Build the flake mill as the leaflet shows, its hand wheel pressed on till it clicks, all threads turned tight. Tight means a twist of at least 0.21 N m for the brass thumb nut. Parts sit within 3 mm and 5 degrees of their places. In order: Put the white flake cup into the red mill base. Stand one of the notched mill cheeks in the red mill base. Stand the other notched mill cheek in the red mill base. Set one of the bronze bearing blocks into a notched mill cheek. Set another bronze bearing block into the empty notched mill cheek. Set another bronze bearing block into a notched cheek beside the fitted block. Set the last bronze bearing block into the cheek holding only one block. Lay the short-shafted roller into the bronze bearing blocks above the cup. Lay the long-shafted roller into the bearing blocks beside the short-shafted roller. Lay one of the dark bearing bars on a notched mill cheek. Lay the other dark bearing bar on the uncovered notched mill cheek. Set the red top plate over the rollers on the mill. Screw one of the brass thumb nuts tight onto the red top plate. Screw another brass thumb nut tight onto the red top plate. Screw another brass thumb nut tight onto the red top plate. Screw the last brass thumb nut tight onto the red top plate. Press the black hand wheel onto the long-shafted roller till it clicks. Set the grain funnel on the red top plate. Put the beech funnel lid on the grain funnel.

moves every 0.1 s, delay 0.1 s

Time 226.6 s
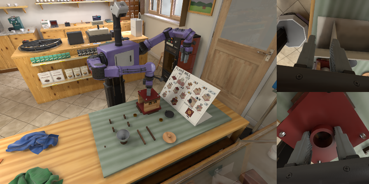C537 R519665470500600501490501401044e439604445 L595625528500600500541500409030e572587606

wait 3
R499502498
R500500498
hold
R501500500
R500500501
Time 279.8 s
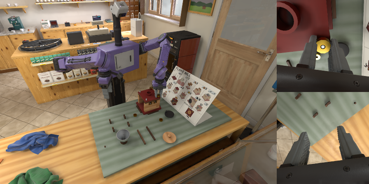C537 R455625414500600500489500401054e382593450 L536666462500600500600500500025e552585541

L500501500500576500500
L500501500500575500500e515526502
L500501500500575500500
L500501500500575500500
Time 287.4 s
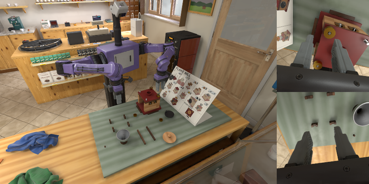C537 R467645423499600500552500414043e387597446 L540650467500600499413500450036e565601547

R525539519500455500500 L544472551
R524539519500455500500 L545475552e520493552
R524539519500455499500 L546476552e517496553
R524541520500455499500 L546476552e514499552
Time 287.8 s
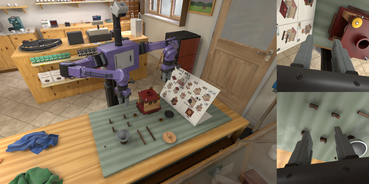C537 R475659429500600500587500451043e393599444 L554640482500600499413500450036e573596564

R525542521500455499500 L545476552
R527544522500455500500 L545476552
R528545522500456500500e532514493 L545476553
R526542520500462500500 L546476553
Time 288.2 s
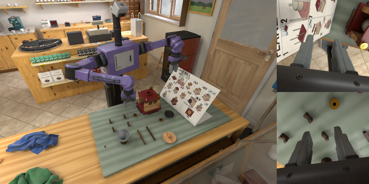C537 R484672436500600500600500501043e401601441 L569632498500600499413500450036e577596581

R522536518500469499500 L546476552
R514524512500481499500 L546478552
L544483551
L536496543501500500500
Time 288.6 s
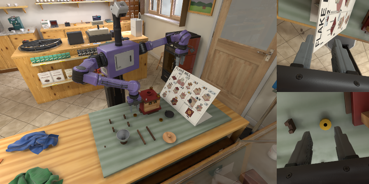C537 R491685442500600500592500538043e411606439 L584624515500600499413499450036e577596595

L526509531e500515522
R500500499500500500500 L515513518
hold
hold
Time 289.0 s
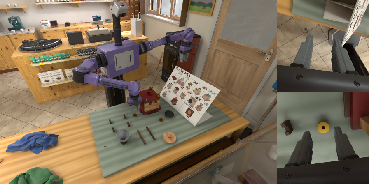C537 R492686443500600500591500541043e412606439 L594624527500600499413499450036e577599604

hold
hold
hold
R501512500
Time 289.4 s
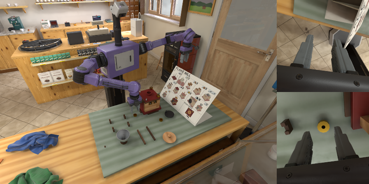C537 R492686442500600500591500541043e412606439 L594625527500600500413500450036e577600604

R501524500
R501534500
R500533500
R500525500
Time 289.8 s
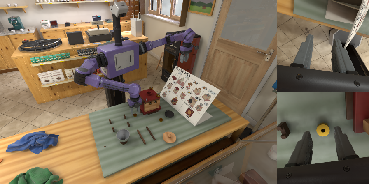C537 R492692442500600500591500541043e413609439 L594625528500600500413500450036e577600604

hold
R500506500
hold
L500500500
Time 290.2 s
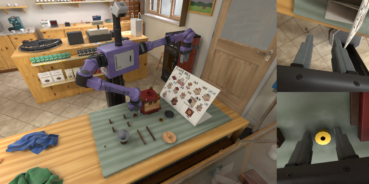C537 R492698442500600500591500541043e414611439 L594625527500600500413500450036e577600604

hold
R500499500500500500460
R500499500500500500460
R500499500500500500460
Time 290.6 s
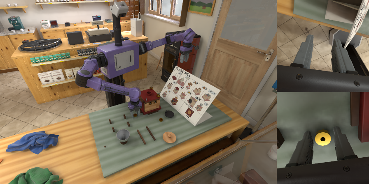C537 R492698442500600500591500541027e415612439 L594625527500600500413500450036e577600604

hold
R500498500
R500486500500498500500
R500472500500496500500
R501453501500491500500
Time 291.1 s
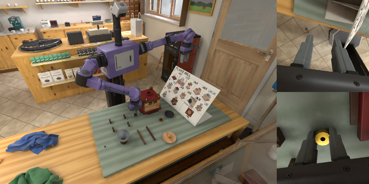C537 R492696442500600500591500541026e414611439 L594625527500600500413500450036e577600604

R503440502500486500500
R507432505500481500500
R512431507500478501500
R521434511500477501500e514473507
